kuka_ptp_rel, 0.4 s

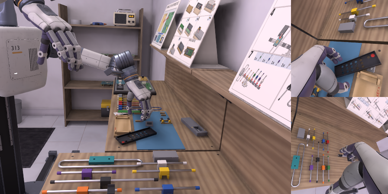R joints 99 55 -62 106 -104 98 -134, 542 -265 1115, 0 0 -100, 100 0 0, 96, tips 15 -12 123, 21 106 124, 4 106 125, -13 107 122, -28 104 102. L joints 69 30 -65 97 51 -82 42, 606 84 871, -8 5 -100, -95 29 9, 57, tips 15 -11 124, 23 -83 125, 6 -84 125, -10 -40 66, -21 -39 59. Torso joints 594. Base. Camera 961 -731 1210, -35 89 -28, 92 38 5

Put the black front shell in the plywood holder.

R: PTP_REL {A1 0.03, A2 0.01, A3 0.02, A4 0.09, A5 0.02, A6 0.05, A7 0.07}
L: PTP_REL {A1 -1.03, A2 -2.51, A3 -0.53, A4 -7.64, A5 4.07, A6 4.88, A7 -11.77}
L: GRIP(57.7)
